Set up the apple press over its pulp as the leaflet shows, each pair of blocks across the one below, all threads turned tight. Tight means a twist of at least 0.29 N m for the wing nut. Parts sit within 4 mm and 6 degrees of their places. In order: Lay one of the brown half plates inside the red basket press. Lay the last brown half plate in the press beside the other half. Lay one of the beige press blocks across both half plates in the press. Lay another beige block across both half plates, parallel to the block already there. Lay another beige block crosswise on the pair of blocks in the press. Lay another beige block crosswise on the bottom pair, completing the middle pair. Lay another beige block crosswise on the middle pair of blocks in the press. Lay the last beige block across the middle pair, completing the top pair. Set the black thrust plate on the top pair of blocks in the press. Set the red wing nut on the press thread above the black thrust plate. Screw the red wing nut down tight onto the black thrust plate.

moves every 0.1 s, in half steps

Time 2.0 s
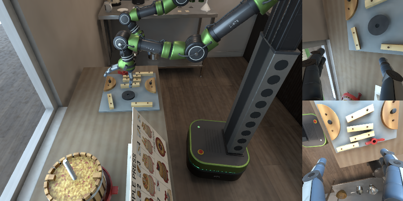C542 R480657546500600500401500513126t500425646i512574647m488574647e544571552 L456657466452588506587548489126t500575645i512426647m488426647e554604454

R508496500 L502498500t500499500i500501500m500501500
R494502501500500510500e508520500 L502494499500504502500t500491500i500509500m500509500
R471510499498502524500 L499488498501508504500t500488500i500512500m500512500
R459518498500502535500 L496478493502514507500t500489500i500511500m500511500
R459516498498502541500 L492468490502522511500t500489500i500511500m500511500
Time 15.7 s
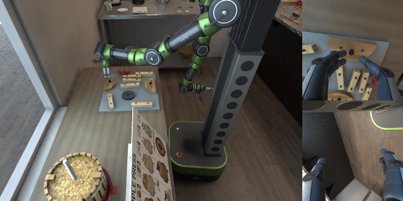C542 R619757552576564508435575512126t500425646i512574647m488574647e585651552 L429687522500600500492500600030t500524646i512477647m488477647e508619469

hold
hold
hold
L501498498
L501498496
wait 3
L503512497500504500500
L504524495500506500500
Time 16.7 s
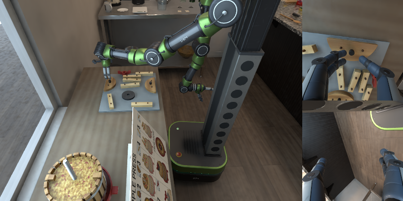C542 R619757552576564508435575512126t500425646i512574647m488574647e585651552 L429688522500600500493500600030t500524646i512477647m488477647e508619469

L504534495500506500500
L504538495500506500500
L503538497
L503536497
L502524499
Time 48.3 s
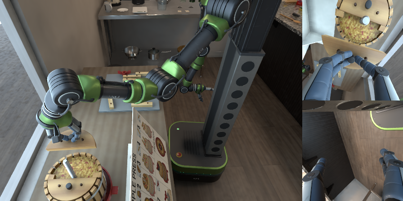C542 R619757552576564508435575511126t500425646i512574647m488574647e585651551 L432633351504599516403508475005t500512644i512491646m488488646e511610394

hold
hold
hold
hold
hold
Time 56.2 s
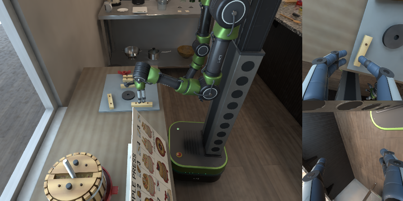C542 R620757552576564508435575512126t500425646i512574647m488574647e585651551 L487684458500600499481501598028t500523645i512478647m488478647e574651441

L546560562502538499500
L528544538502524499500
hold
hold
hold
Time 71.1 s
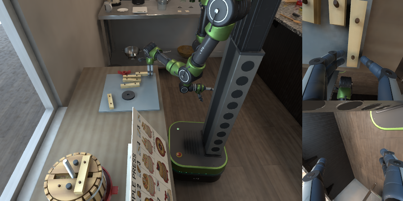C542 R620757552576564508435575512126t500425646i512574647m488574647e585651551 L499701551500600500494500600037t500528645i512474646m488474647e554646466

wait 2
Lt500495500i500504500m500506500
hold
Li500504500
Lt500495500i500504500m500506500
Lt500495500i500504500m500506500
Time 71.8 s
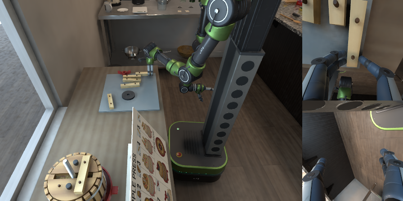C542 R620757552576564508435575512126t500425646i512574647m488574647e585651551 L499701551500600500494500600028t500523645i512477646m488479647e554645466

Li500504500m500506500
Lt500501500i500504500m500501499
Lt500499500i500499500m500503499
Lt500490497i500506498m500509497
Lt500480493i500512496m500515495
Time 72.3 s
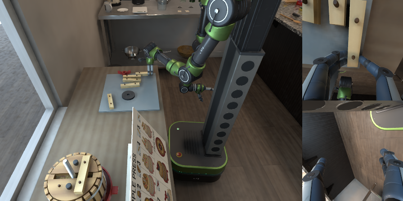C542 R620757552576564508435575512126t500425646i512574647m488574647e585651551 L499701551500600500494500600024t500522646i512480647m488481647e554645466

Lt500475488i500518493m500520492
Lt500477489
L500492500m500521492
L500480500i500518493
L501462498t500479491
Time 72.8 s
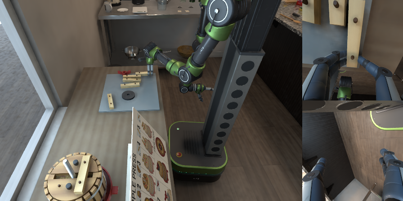C542 R620757552576564508435575512126t500425646i512574647m488574647e585651551 L499700551500600500494500600020t500518644i512481646m488482647e553645466

L498444491
L496430478
L489420461
L482414442500496500500
L476410428500488500500
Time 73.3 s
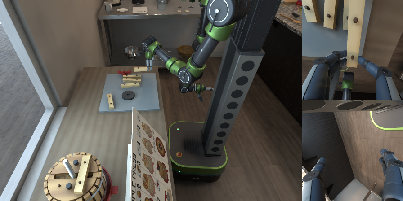C542 R620757552576564508435575512126t500425646i512574647m488574647e585651551 L497686546500600500494500600020t500518645i512481646m488482647e554646464

L468408413498480499500
L463406401498474499500
L456404391498470499500
L452406381498470499500
L449408372496468499500
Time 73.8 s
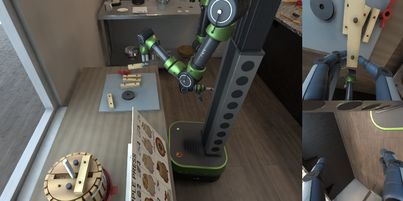C542 R620757552576564508435575512126t500425646i512574647m488574647e585651551 L489666526500600500476500597020t500518645i512481646m488482647e553647458

L446412367496466499500
L443416362496464499500
L442420357496462499500
L440428353496460499500
L438434350496458499500
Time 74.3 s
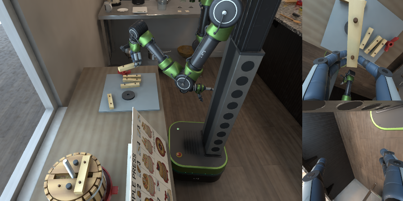C542 R620757552576564508435575512126t500425646i512574647m488574647e585651551 L477649497501600499452501588020t500518645i512481646m488482647e546646453

L439440348498458499500
L438446346498458499500
L436454343498456499500
L436462343496456499500
L437468341496458499500
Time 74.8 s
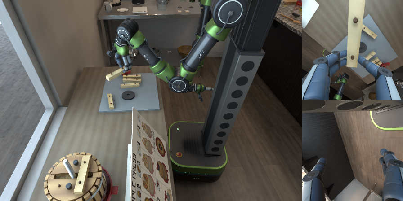C542 R620757552576564508435575512126t500425646i512574647m488574647e585651551 L463639465502600500428502569020t500518645i512481646m488482647e536643445

L437472341496458499500
L436478339498460499500
L436484339498460499500
L438490337498462501500
L440494338498464501500
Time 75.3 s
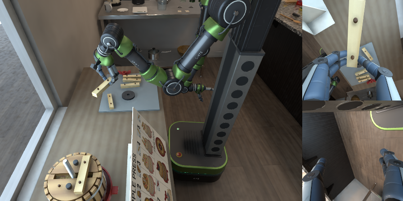C542 R620757552576564508435575512126t500425646i512574647m488574647e585651551 L451635435504600500412503548020t500518645i512481646m488482647e525638433

L441498336498466501500
L440502338498468501500
L442506337498470501500
L444512337498470501500
L447516336498472501500
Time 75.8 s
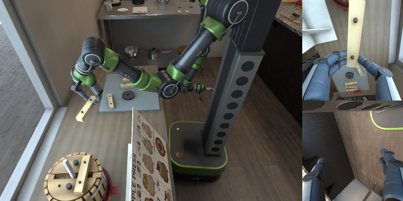C542 R620757551576564508435575512126t500425646i512574647m488574647e585651551 L437635398504600500403504523020t500518645i512481646m488482647e517630419

L447520336498474501500
L450524339498476501500
L455528344498478501500
L463532353498480501500
L468536363498482501500
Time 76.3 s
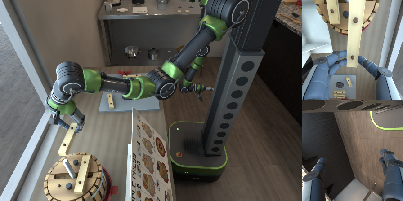C542 R620757551576564508435575512126t500425646i512574647m488574647e585651551 L427641364505600501400505506020t500518645i512481646m488482647e511617404

L476540378498482501500
L484544393498486501500
L494544417498488501500
L501542442
L504532466
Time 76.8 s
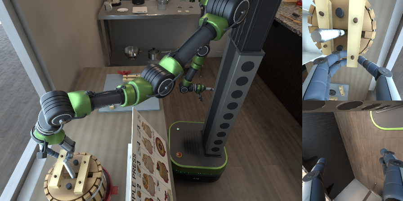C542 R620757551576564508435575512126t500425646i512574647m488574647e586651551 L424650342505600501400505496020t500518645i512481646m488482647e508605393

L503518484
hold
L502500501
L503498503499500502500
hold
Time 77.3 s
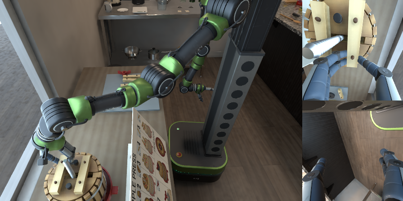C542 R620757551576564508435575512126t500425646i512574647m488574647e586651551 L424653340505600500400505496020t500518645i512481646m488482647e508605392

hold
hold
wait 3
L503494505
hold
hold
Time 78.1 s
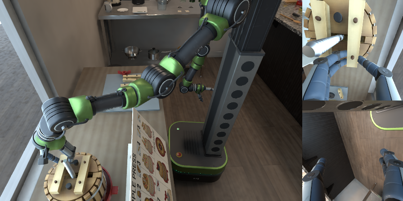C542 R620757551576564508435575512126t500425646i512574647m488574647e586651551 L424653341504600501400504496020t500518645i512481646m488482647e508605392

hold
Lt500480491i500519492m500522491
L505500504499502498500
L505502504499504496500
L505506504
L504508501
L504510501
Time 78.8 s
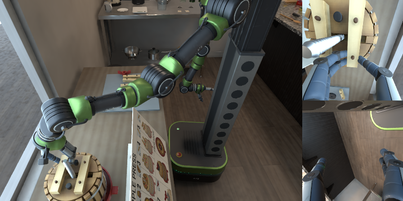C542 R620757551576564508435575512126t500425646i512574647m488574647e586651551 L424654341506600500400506497020t500519645i512482646m488482647e508605392

L504512501
L503510503
L503510503
hold
hold
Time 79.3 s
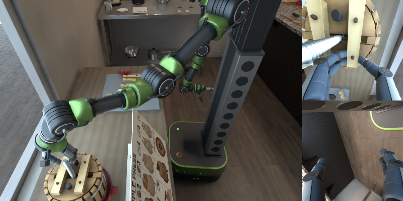C542 R620757551576564508435575512126t500425646i512574647m488574647e585651551 L424656341506600500400506497020t500519644i512481646m488482647e508605393

hold
Lt500488496i500510496m500512496
L501500502t500499500i500501500m500501500
L501498502t500501500i500499500m500499500
L501494502t500503500i500498500m500498500
L503472505t500503500i500497500m500497500
L504448514i500498500
L513432539500502500500
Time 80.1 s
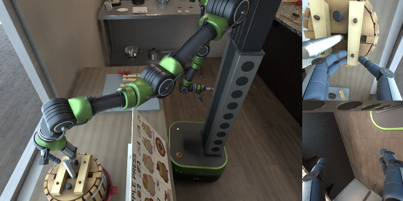C542 R619757551576564508435575512126t500425646i512574647m488574647e586651551 L424653341506600500400506497027t500523645i512478646m488478647e508605393

L522432573500504500500m500498499
L531450612500510500500t500501500i500499500
L539470641500516500500
L544494659501520498500
L548510667501522498500
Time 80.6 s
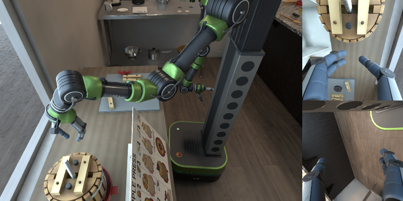C542 R620757551576564508435575512126t500425646i512574647m488574647e586651551 L430644363505600499400505505030t500524645i512477646m488477646e513620404

L548522669501524498500
L548530669501526498500t500501500
L546536666501528498500
L546540666502528499500
L546542666502530499500
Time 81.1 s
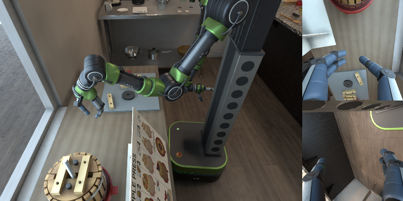C542 R620757552576564508435575512126t500425646i512574647m488574647e586651551 L439650398505600497403506523031t500525645i512477646m488477646e524635422

L547544664502532501500
L547544664502538501500
L547544664503544503500
L545544664504550501500
L545544662504554501500
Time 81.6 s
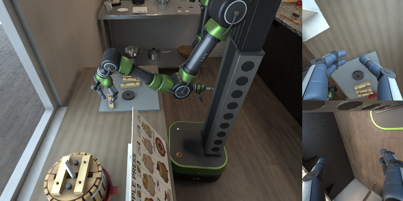C542 R620757552576564508435575512126t500425646i512574647m488574647e586651551 L448659433503600497413504550031t500525645i512477646m488477646e537644436

L545544662502556501500
L545544662504556501500
L545544662504556501500
L545544662504556501500
L545544662504556501500
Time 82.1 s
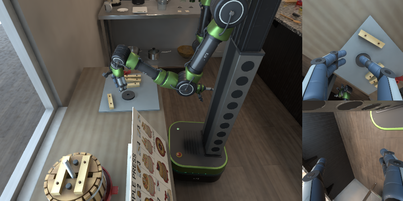C542 R620757552576564508435575512126t500425646i512574647m488574647e585651551 L457669467502600497440503580031t500525645i512477646m488476646e546647444

L544544661504556501500
L544546661504556501500
L544546661504556499500
L544548661504556499500
L542550659504556499500
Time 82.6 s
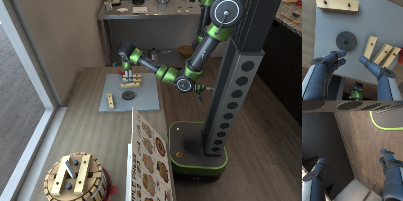C542 R620757552576564508435575512126t500425646i512574647m488574647e585651551 L465678497501600498473502596031t500525645i512477646m488476646e546646452

L541554650504552501500
L536558636504546501500
L528556602502532501500
L519550570502520499500
L511534534
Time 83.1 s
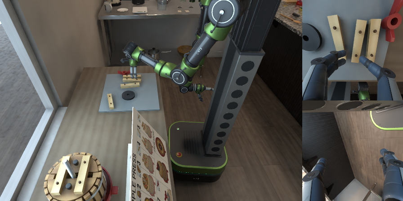C542 R620757552576564508435575512126t500425646i512574647m488574647e585651551 L473689526500600499506501600031t500525645i512477646m488476646e543643461

L504516514502504501500
hold
hold
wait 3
L501500498
L501500496
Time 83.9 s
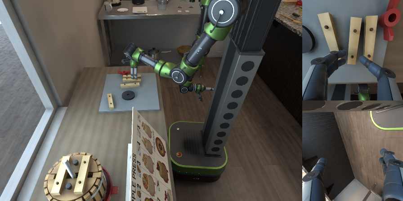C542 R620757552576564508435575512126t500425646i512574647m488574647e585651551 L473693529500600499509501600031t500525645i512477646m488476646e542643462

L501500496
hold
hold
L500510500502500501500t500499500i500501500m500501500
L500522500t500498500i500502500m500502500
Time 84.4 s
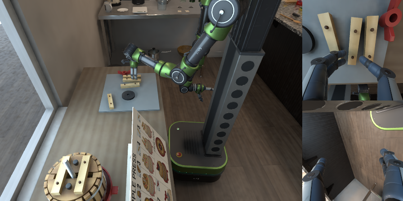C542 R620757552576564508435575512126t500425646i512574647m488574647e585651551 L473693529500600500509500600031t500525645i512477646m488477646e542643462

L500532500i500501500m500501500
L500534500t500498500i500502500m500502500
L500532500t500501500i500499500m500499500
L500530500t500501500i500499500m500500501
L502520499i500499500
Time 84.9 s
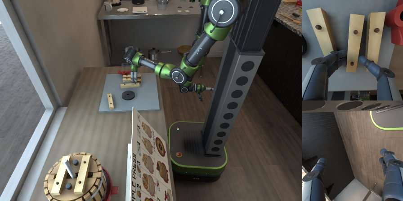C542 R620757552576564508435575512126t500425646i512574647m488574647e585651551 L473700529500600500509500600029t500523645i512478646m488478646e542643462

L502510499
Lt500500501
Lm500500499
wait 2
Lt500495500i500504500m500504500
hold
Lt500494500i500504501
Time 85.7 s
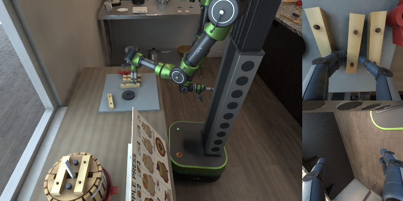C542 R620757552576564508435575512126t500425646i512574647m488574647e585651551 L473701529500600500509500600024t500521646i512480646m488480646e542643462

Lt500499499i500500501m500499500
Lt500491496i500506498m500506498
Lt500482492i500514494m500513495
Lt500477489i500518492m500518493
hold
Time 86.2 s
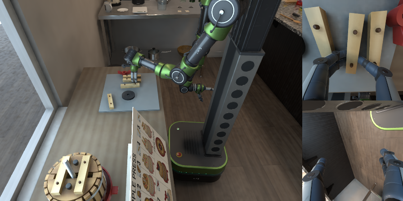C542 R620757552576564508435575512126t500425646i512574647m488574647e585651551 L473701529500600500509500600020t500518644i512481646m488481646e542643462

L501494498t500479491
L501480498i500518493
L499462498502502501500
L495442494502506501500
L495428490502518501500
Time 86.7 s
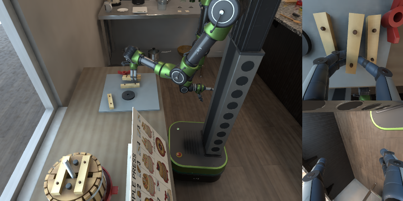C542 R620757552576564508435575512126t500425646i512574647m488574647e585651551 L472695528500600501511499599020t500518644i512481646m488480646e542643462

L496416486500534500500
L497412482500552500500
L496408480498566499500
L495404475503574505500
L496402472510574516500
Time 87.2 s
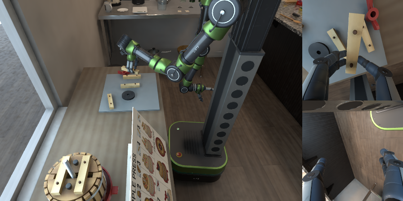C542 R620757552576564508435575512126t500425646i512574647m488574647e585651551 L471677525498600502550499587020t500518644i512481646m488480646e536640464

L498402466521564529500
L497404460531550543500
L497406453537538551500
L497412447537532557500
L496416443531530564500
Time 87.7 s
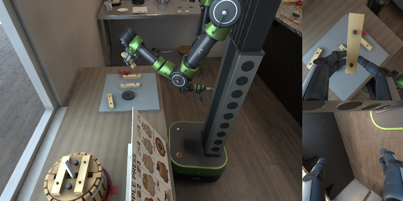C542 R620757552576564508435575512126t500425646i512574647m488574647e585651551 L470659517473593525574503567020t500518644i512481646m488480646e541644457

L493422439524530568500
L492426437518526566500
L489432432512518558500
L486438427510508549500t500481492m500518494
L484444422510498536500
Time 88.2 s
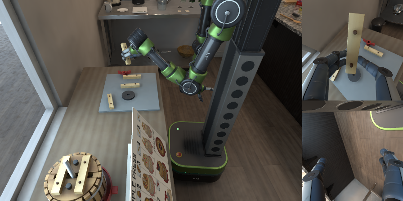C542 R620757552576564508435575512126t500425646i512574647m488574647e585651551 L466642503440567544576531557020t500518644i512481646m488480646e552648447

L481450417508494529500
L480456413507490525500
L479462408500490527500
L479470404492488533500
L478474399480490540500
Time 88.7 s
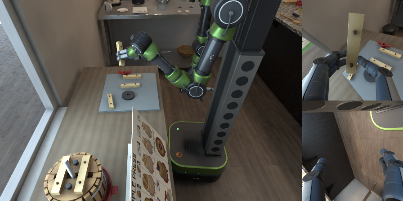C542 R620757552576564508435575512126t500425646i512574647m488574647e585651551 L461634486427554542566543561020t500518644i512481646m488481646e558650443

L477482397465492548500
L473484394442496554500
L472490391421498556500
L471492389397504551500
L471496387379508543500
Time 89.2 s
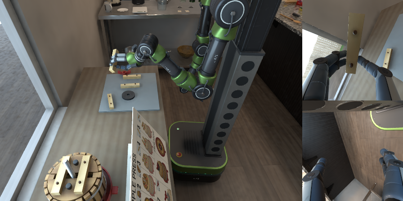C542 R620757552576564508435575512126t500425646i512574647m488574647e585651551 L454630460408535519539588526020t500518644i512481646m488481646e565651441

L468496384369512527500
L467496381368512508500
L465496379380510491500
L464498376394506477500
L460498375410504465500t500481493i500519492m500518493
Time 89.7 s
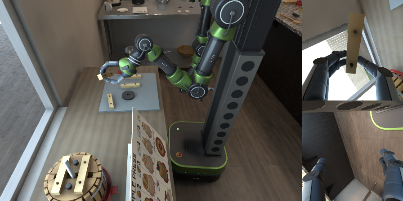C542 R620757552576564508435575512126t500425646i512574647m488574647e585651551 L448630437408539499534580451020t500518644i512481646m488481646e559650442

L459498373422502454500
L457498372435504445500
L457496370446506438500
L456496370456510432500
L456496370465514427500
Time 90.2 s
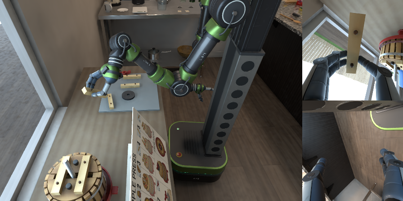C542 R620757552576564508435575512126t500425646i512574647m488574647e585651551 L438631407431569478553527420020t500518645i512481646m488481646e536643439

L456496370478518427500
L456496370490520428500
L457496370502518436500
L459498371513514443500
L463500374521506452500
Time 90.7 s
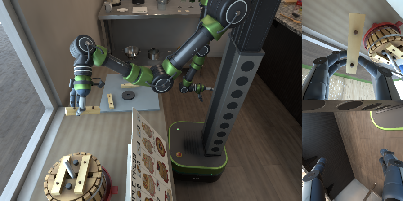C542 R620757552576564508435575512126t500425646i512574647m488574647e585651551 L429632380469594483548500412020t500518645i512481646m488481646e512627426

L464502376525496457500
L470502391525490464500
L476504412523484471500
L481504430521482477500
L487506440518484480500
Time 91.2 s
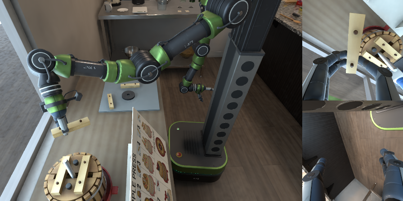C542 R620757551576564508435575512126t500425646i512574647m488574647e585651551 L423634359494600499555503417020t500519645i512481646m488481646e496600409

L490510434513498485500
L495516427507516492500
L500526425502540499500
L502534430499558502500
L511544441499566502500
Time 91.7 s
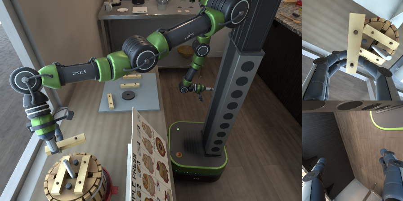C542 R620757551576564508435575512126t500425646i512574647m488574647e586651551 L422639344500600505537504407020t500519645i512481646m488481646e492582399

L518550453499566502500
L526554468499554502500
L527550481499540502500
L522532490499524502500
L513516498
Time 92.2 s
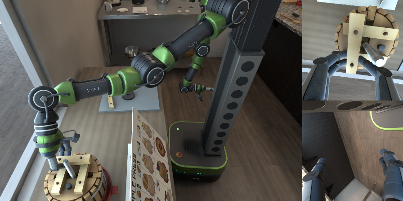C542 R620757551576564508435575512126t500425646i512574647m488574647e586651551 L427649338501600505506505400020t500519645i512481646m488481646e500596397

hold
hold
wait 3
L505496504
L505496506
hold
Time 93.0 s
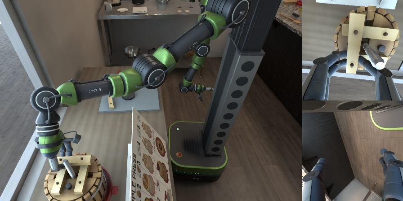C542 R620757551576564508435575512126t500425646i512574647m488574647e586651551 L427650338500600505505505400020t500519645i512481646m488481646e500598397

hold
hold
hold
L505496504497500503500
L507494506494498505500
L507498506494498505500
